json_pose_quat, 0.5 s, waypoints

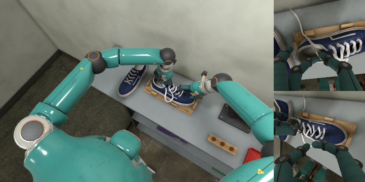R 523 -88 923, 1 45 -89, 30 -86 -42, 29, tips 0 -32 146, 12 -8 133, -12 37 146. L 542 47 884, 0 2 -100, -21 -98 -2, 30, tips 0 8 145, 12 -73 147, -12 -7 146. Base. Camera 144 -131 1693, 31 31 -90, 54 -84 -10
{"right": {"position": [0.523, -0.088, 0.923], "rotation": [0.226, -0.962, -0.146, -0.042], "gripper": 0.029, "thumb": [0.000, -0.032, 0.146], "index": [0.012, -0.008, 0.133], "middle": [-0.012, 0.037, 0.146]}, "left": {"position": [0.542, 0.047, 0.884], "rotation": [0.012, -0.994, 0.108, 0.001], "gripper": 0.030, "thumb": [0.000, 0.008, 0.145], "index": [0.012, -0.073, 0.147], "middle": [-0.012, -0.007, 0.146]}, "base": [0.000, 0.000, 0.000]}

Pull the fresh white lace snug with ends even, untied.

{"right": {"position": [0.533, -0.096, 0.924], "rotation": [0.251, -0.956, -0.149, -0.035], "gripper": 0.030, "middle": [-0.012, 0.038, 0.146]}, "left": {"position": [0.543, 0.079, 0.921], "rotation": [0.026, -0.998, 0.052, 0.001], "gripper": 0.029, "thumb": [0.000, 0.007, 0.144], "middle": [-0.012, -0.006, 0.145]}}
